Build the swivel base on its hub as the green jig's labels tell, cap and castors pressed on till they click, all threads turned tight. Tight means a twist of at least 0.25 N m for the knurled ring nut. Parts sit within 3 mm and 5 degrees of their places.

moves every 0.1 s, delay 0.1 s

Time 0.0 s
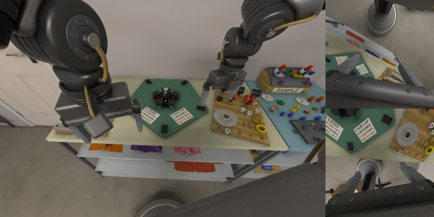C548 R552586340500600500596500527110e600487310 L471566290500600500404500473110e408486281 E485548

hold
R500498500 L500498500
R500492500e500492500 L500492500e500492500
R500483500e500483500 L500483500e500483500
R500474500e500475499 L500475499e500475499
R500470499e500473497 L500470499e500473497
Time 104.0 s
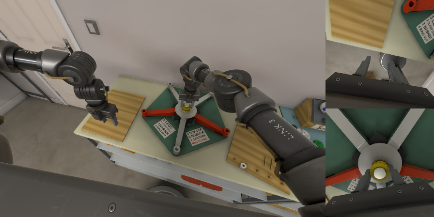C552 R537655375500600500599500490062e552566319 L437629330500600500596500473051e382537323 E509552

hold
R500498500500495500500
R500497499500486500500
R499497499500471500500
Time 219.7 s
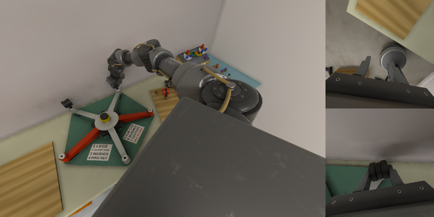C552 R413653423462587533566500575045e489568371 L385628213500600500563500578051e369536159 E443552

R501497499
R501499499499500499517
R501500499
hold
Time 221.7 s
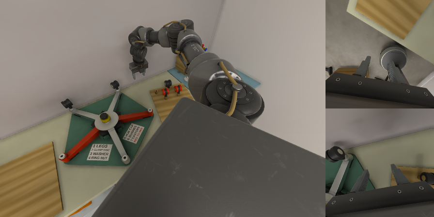C552 R464639431487597520584500555062e523554383 L385628213500600500563500578051e369536160 E443552

R579506509490512494500
R578507509489512494500
R574511508489512495500
R567514507490511496500
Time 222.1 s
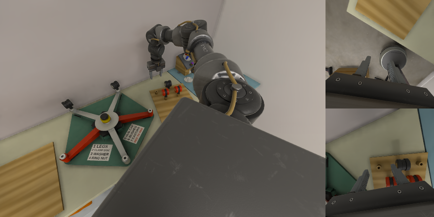C552 R493642434496600508591501541062e533555384 L385629213500600500563500578051e368537160 E443552

R545518505494507497500
R522519503497504498500
R505515501499501499500
hold
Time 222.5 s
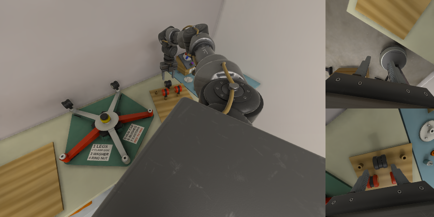C552 R509649436500600500595500532062e532559383 L385629213500600500563500578051e368537160 E443552

hold
hold
R501500500
hold
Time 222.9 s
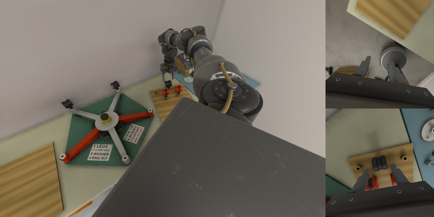C552 R509650436500600500595500533062e532559383 L385629213500600500563500578051e369537160 E443552

hold
hold
hold
R500515499
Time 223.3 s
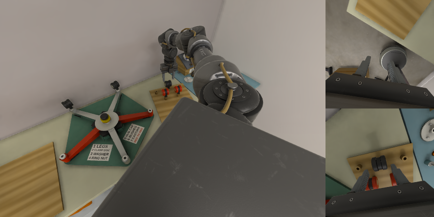C552 R509650436500600500595500533062e532559383 L385629213500600500563500578051e369537160 E443552

R500529498
R500535499e490520497
R499529500
R500518501
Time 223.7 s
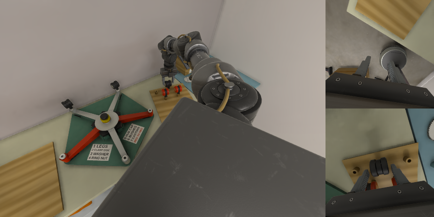C552 R509660436500600500595500533062e528565382 L385628213500600500563500578051e369536160 E443552

R500508500
hold
hold
hold
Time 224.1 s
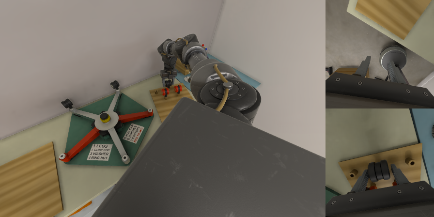C552 R509662436500600500595500533062e527567382 L385628213500600500563500578051e369536160 E443552

R500500500500500500471
hold
hold
hold
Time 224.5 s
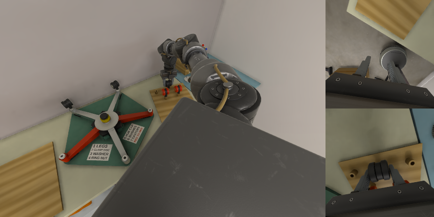C552 R509662436500600500595500533046e527567382 L385628213500600500563500578051e369536160 E443552

hold
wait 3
R501497498503500501500
R501491498506500502500
R501477498506500502500
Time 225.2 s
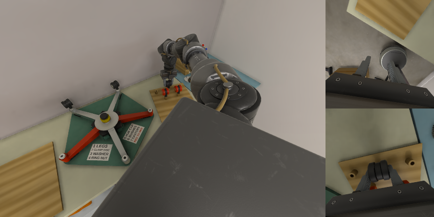C552 R509662435500600502594500533045e534565382 L385628213500600500563500578051e369536160 E443552

R499462497503499501500
R495448489501495500500
R489442476500489500500
R482451458499480500500
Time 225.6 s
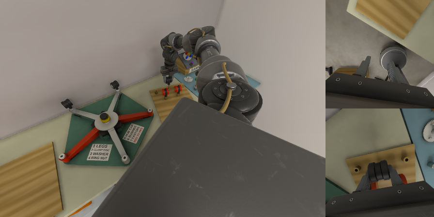C552 R508647433498600507593500536045e545555382 L385628213500600500563500578051e369536160 E443552

R476468442499472500500
R472486431499466500500
R469495427499464500500e510496498
R468501427499465500500e500497501
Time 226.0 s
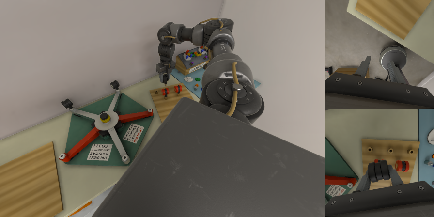C552 R499636412496600506575499567045e554552381 L385628213500600500563500578051e368536160 E443552

R468501426499465500500
R468502425499464499500
R469501425499464499500
R469502425499464499500e462496507
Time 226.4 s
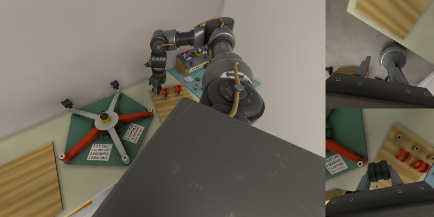C552 R488636385494600504538499593045e548551382 L385628213500600500563500578051e369536160 E443552

R469502425498464500500e452490506 Le500499500
R468501425498464500500e442486504
R469501425499464499500e433489502
R469500426499465499500e422488495
